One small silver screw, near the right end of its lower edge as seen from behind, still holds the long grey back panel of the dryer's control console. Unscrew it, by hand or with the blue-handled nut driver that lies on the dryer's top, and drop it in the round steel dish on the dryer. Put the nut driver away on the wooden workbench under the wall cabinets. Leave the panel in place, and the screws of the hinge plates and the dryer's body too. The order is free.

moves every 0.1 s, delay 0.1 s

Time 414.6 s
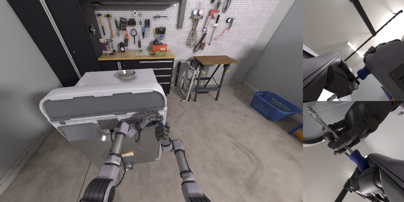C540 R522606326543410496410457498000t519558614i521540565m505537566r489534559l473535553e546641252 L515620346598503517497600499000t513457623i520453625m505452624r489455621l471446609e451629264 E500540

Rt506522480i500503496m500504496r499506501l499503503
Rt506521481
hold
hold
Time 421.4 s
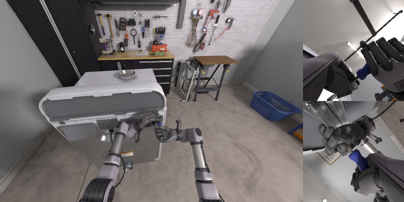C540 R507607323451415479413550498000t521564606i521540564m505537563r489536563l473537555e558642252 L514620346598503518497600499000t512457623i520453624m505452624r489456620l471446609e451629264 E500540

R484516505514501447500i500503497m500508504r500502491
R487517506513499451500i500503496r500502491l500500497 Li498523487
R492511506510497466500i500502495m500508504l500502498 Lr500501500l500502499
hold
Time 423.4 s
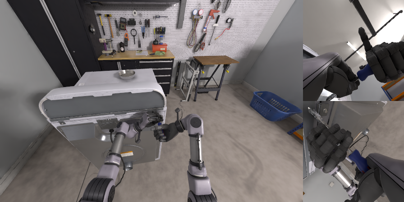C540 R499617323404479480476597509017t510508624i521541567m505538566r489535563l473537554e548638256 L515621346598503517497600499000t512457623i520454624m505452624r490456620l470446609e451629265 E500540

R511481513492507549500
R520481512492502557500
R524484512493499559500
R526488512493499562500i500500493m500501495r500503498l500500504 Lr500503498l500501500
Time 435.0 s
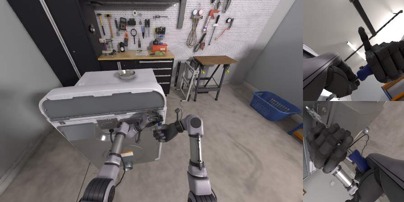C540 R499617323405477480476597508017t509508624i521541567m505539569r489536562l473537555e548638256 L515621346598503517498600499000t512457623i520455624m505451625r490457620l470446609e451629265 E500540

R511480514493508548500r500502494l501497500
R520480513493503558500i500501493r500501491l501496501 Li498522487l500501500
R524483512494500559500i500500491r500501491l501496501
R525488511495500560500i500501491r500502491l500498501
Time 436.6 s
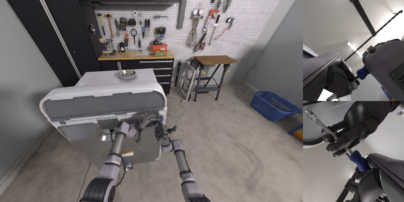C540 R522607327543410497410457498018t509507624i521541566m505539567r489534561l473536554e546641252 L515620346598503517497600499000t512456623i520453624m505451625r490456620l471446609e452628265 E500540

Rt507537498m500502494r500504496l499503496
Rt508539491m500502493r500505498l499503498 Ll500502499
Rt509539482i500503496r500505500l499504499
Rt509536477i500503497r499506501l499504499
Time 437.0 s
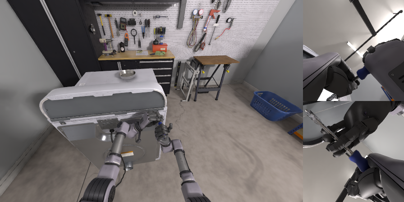C540 R522606327543410497410457497000t515543622i521539564m505538566r489534559l473536554e546641252 L515620346598503517497600499000t512456623i520453624m505451625r490456620l471446609e452629265 E500540

R507493505t507527477i500504497l499504499 Ll500501500
Rt506523478m500503494
Ri500503495r500504497l499502497
Rt506520481i500502494r500503496l500501495
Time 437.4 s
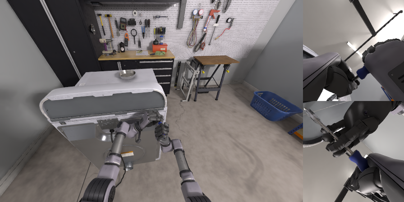C540 R522606326544410496410456496000t520563609i522541565m505539566r489536562l473537556e546640253 L515620346598503517497600499000t512456623i520453625m505451625r490456620l471447609e452629264 E500540

hold
hold
R498491504510508479500
R488489503513508459500
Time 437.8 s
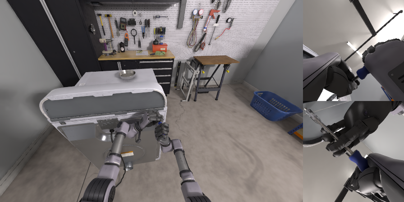C540 R521606326542409496409458497000t521564608i522541565m505539566r489535561l473537555e546641253 L515620346598503517497600499000t512456623i520453624m505451625r490456620l471446609e452629265 E500540

R485492502515507450500
R483495502516506449500
R481500503516505448500 Li498523487
R483505504516506447500
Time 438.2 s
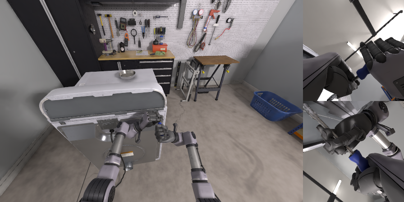C540 R510605324478404483403523493000t521563608i521540565m505537564r489534560l473537554e555642252 L515620346598503517497600499000t512456623i520454624m505451625r490456620l471446609e451629264 E500540

R485509504517506446500t506520481i500502498m500504500r500504499l500500501
R485512505517504445500i500504497m500507501r500505499l500499502
R488515506518503444500m500508503l500500502 Li498521488
R491516506517502447500i500503496m500508503r500505500 Ll500502499
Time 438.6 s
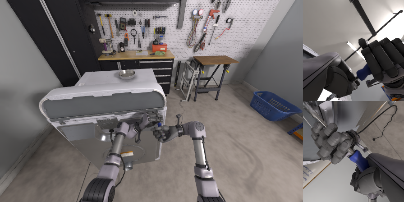C540 R501612323422443474441581499000t521564607i521539565m505537565r489534560l473535556e557640254 L515621346598503518498600499000t512457623i520455624m505451625r490457620l470446609e451629264 E500540

R494509507514501464500l499503499 Li498522487
Rt505520482i500502495m500506500r500503496l499503497
Ll500501500
R498499506507496497500 Ll500501500
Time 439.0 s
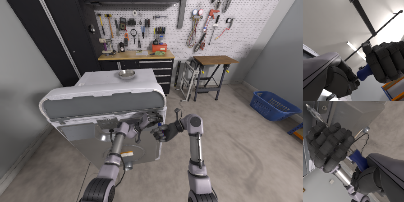C540 R499618323406479475476597507000t521564606i521540564m505539567r489536563l473537555e549637257 L515621346598502518498600499000t511457623i520455624m505451625r490457620l470446609e451629265 E500540

hold
Rt505519481i500502498m500502495r500502493l500499499
Rt500503501i500503497m500502494r500502492l500498498
Rt494472514i500503496m500502493r500501491
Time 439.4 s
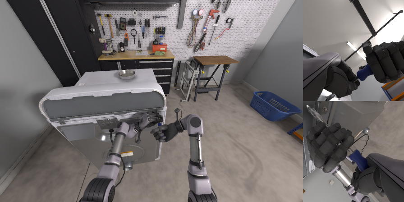C540 R499618323405480475477597508000t521564606i521540564m505538565r489536562l473536555e548637257 L515621346598502518498600499000t511457623i520455624m505451625r490457620l470445609e451629265 E500540

Rt493468515r500502491l500499497
Rt493466512m500504497r500502491l500501497
Rt494467505i500505499m500506500r500503493l499503499
Rt496475502i501506501m500508503r500503495l499504500
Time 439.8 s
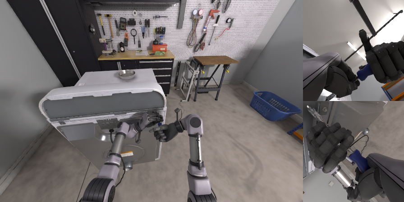C540 R499618323405481476478597509000t513528623i521538563m505536563r489534559l473535553e548637257 L515621346598502517498600499000t511457623i520455624m505451625r490457620l470445609e451629265 E500540

Ri501507503m500508503r500504496l499505501
Ri501508503m500508503r500504496l499505502
Rm500508503
hold
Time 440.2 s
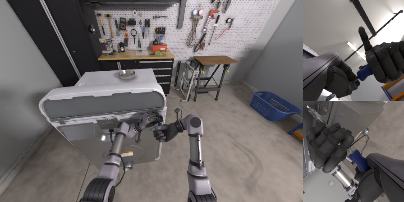C540 R499618323405481476478597509017t509508624i522543569m505538566r489536561l473537555e548637257 L515621346598503518498600499000t511457623i520455624m505451625r490457620l470445609e451629265 E500540

Ri500500492m500503495r500503495l500498499
Rm500502494r500503494l501496497
Rm500502493r500502493
R497497507505496501500r500502493l500498496
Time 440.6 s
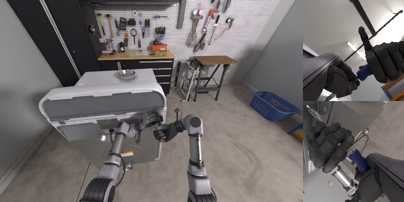C540 R499618323405481475478597509016t509508624i522541567m505537564r489535560l474534555e548637257 L515621346598502517498600499000t511457623i520455624m505451625r490457620l470445609e451629265 E500540

R498495511502505506500m500505499l500501497
R500492515498513514500m500507502r500504496l499504498
R505486515494512532500 Ll500502500
R512481514492506549500
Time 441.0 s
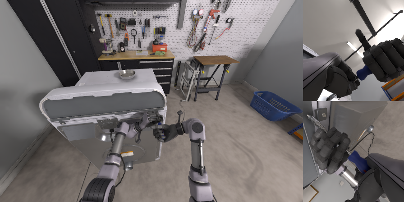C540 R499615325406467491466594509016t509508624i521541568m505537564r489534558l473536552e549641253 L515621346598503517498600499000t512456623i520455624m505450625r490457620l470445609e451629265 E500540

R520481513492502557500
R524484512493499560500m500503498r500504500l500500503 Ll500503499
R525487512494499561500m500503494r500505500l500500505
R525492512495500562500m500501492r500505500l500500505
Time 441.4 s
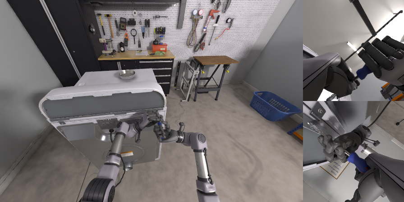C540 R508606327457410504410543501018t509508624i522542568m505540567r489535561l473536555e558648244 L515620346598503517498600499000t512456623i520454624m505450625r490457620l471447609e451629265 E500540

R526498511495500562500m500501490l500501502 Ll500501500
R526502510498501557500m500501490r500504497l500501498
R518501504511505538500r500502493l500501493 Li498524486
R509497498523511518500 Li498523487l500502499
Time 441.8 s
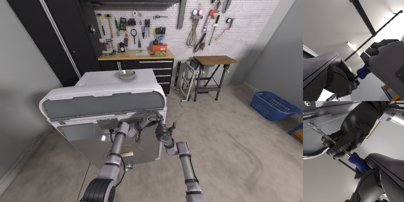C540 R521606329534407513406466500017t509508624i522542567m505538564r489538564l473536558e549648243 L515620346598503517497600499000t512456623i520454624m505450625r490457620l471447609e451629264 E500540

R507493499521511507500
R508492502513509503500m500505500r500501490l500502497
Rm500506501r500500490l499503496
Rm500507501 Ll500502500
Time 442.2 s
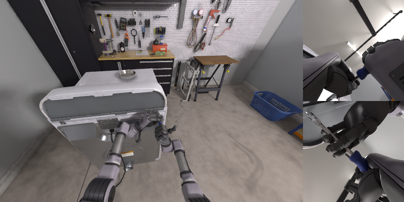C540 R522606327542409497409458498017t509508624i522541566m505539567r489535561l473535556e546641252 L515620346598503517497600499000t512456623i520454624m505450625r490457620l471447609e452629265 E500540

Ri500501497m500505498r500502493l499502495 Ll500501500
Rt502513501i500502495m500503495r500503494l499502494 Ll500502499
R507492505t506532499i500502494m500501491r500503495 Ll500503499
Rt507536497i500501493m500501491r500504497 Ll500502499
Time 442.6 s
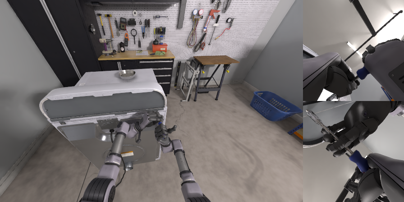C540 R522607327543410497410457498011t511515625i522541566m505540568r489534559l473535555e546641252 L515620346598503517497600499000t512456623i520454624m505450625r490457620l471447609e452628265 E500540

Rt508539489i500501492m500501490r500505499
Rt508538480m500501490r500506501
Rt508533477m500501490r499506502l499503496 Ll500501500
Rt507525478m500501490 Ll500501500
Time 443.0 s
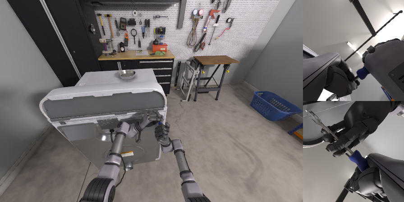C540 R522606327543410497410457497000t519558614i521540565m505539566r489535560l473536555e546641252 L515620346598503517497600499000t512456623i520454624m505450625r490457620l471447609e452628265 E500540

Rt506523479r499506502
Rt506521480i500501492
Rt505521481r499506500 Ll500502499
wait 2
R497491504510508480500 Ll500501500
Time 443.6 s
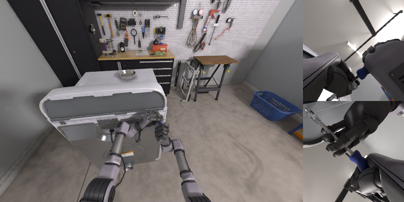C540 R522606326543410496410457497000t520563608i522541565m505538566r489535561l473536555e546641253 L515620346598503517497600499000t512456623i520454624m505450625r490457620l471447609e452629265 E500540

R488489502514508460500
R485491502516507450500 Ll500501500
R483495503515506450500
R482499503516506449500t505520481i500502498m500504499r500503497l500499500 Ll500502500
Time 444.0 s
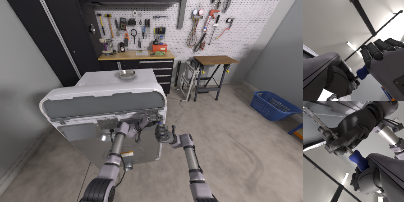C540 R513605325494401487400507494000t520563608i521540564m505537564r489535561l473537554e554642251 L515620346598503517497600499000t512456623i520454624m505450625r490457620l471446609e451629264 E500540

R482504504517506447500i500503497m500506501r500503495l500498501
R484509505517505447500m500508503l500499502
R485512505517505446500t505520481m500508503 Ll500504499
R485516506516502447500i500503496m500508503r500503494l500502499 Ll500504499
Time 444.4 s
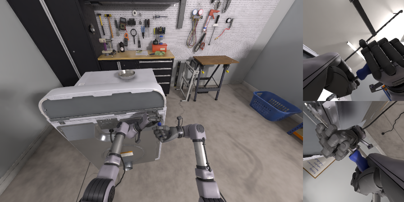C540 R504610323431432476430571500000t520564606i521540564m505538565r489536562l473535556e558641253 L515621346598503518498600499000t512456623i520455624m505450625r490457620l470446610e450629264 E500540

R486517506513499452500r500502493l499503497 Li498521488r500501499l500504499
R491511507510498468500
R495503507508497485500 Ll500504499
Rt505520482i500503497m500500491r500505500l500500501
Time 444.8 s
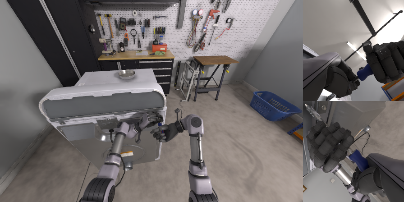C540 R499618323406478475476597507000t520564606i521540565m505541570r489534558l473536554e549637257 L515621346598502517498600499000t511456623i520455624m505450625r490457620l471446610e451628265 E500540

Ri500503496r499507502 Ll500504499
Rt500503501m500500490r499507503l500500502
Rt492471515i500503495m500500490r499507503l500501502
Rt492468514i500502494m500500490r499507503
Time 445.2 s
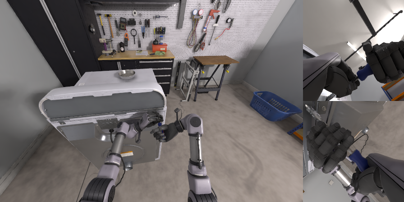C540 R499618323405480475478597507000t519560610i521540565m505538568r489534561l473536555e548637257 L515621346598502517498600499000t511456623i520455624m505450625r490457619l471446610e451628265 E500540

Rt491466511m500501490l500502499
Rt493468505i500503496m500502492r499506501l499502498
Rt495476502i500504498m500503494r500505499l499503497
Ri500505499m500504497r500504498l500502497 Li498521488
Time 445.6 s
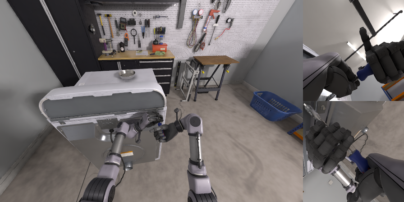C540 R499618323405480475478597506004t509518624i521538564m505536565r489534563l473537555e548636258 L515621346598502517498600499000t511456623i520455624m505450625r490457619l471446610e451628265 E500540

Ri501505500m500505499r500504496l500501497
Ri501506500m500506500r500503496l500500498
hold
hold
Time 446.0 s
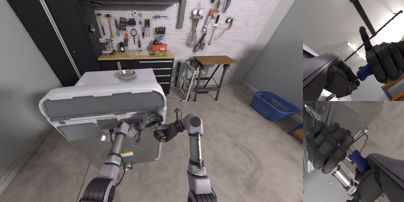C540 R499618323405480475478597507015t507509624i521540567m505537567r489534561l473537554e548636258 L515621346598502517498600499000t511456623i520455624m505450625r490457619l471447610e451628265 E500540

R498495511504505506500
R500491515500514514500
R504485515496513531500
R510481514493507548500i500500495m500502496r500503497l500499502
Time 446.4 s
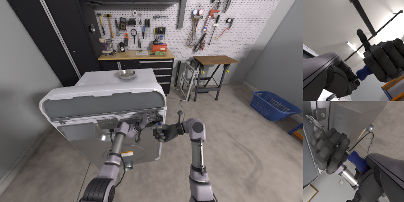C540 R499615325406466491465593508017t507509624i522542569m505539568r489535561l473537553e549640253 L515621346598502517498600499000t511456623i520455624m505450625r490457619l471447610e451628265 E500540

R518482513492502557500i500500491m500502493r500504496l500498503 Lr500502499
R523484512493499559500m500501491l500498504 Li498522487
R525488512494499560500i500500491m500501490l500500503
R527492511495499562500i500500491r500504496l500501501 Ll500503499
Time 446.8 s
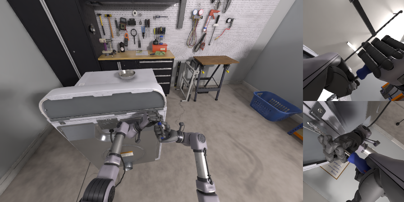C540 R508606327458410504410543501016t507508624i521541566m505538564r489536561l473535557e558648243 L515620346598503517497600499000t512456623i520454624m505450625r490457620l471447610e451629264 E500540

R528498511495500561500m500503495r500503495l500502497 Ll500503499
R526500509498501558500m500504497r500502493l500502494
R518500503511506539500i500503498m500503500r500502496l500501497 Ll500503499
R510497498523512517500i500505499m500506502r500504497l500501496
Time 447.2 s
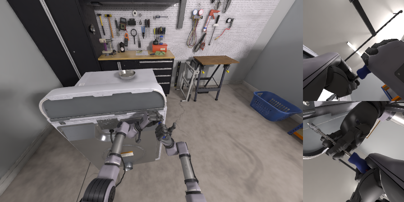C540 R521606329535407512406465499015t507509624i521539564m505538564r489535560l473536556e549648243 L515620346598503517497600499000t512456623i520454624m505450625r490457620l471448609e451629264 E500540

R508494499521511506500m500507501l499502495 Ll500503499
R506492503i500504497m500505499r500503494l500502493 Ll500503499
R505491504509507503500i500503496m500504496r500502493l500501492 Ll500503499
R505490505i500502494m500502493r500502491l500501492 Ll500503499
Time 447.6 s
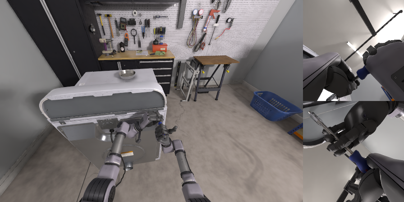C540 R522607327541409498409459499018t507509624i522542566m505541568r489536562l473536556e547642252 L515620346598503517497600499000t512456623i520454624m505450625r490457620l471447609e451629265 E500540

Ri500501492m500501491r500501491 Ll500503499
Ri500500497m500501496r500504497l500501499 Ll500503499
Rt503515500i500502496m500503495 Ll500503499
Rt506532499l500502499
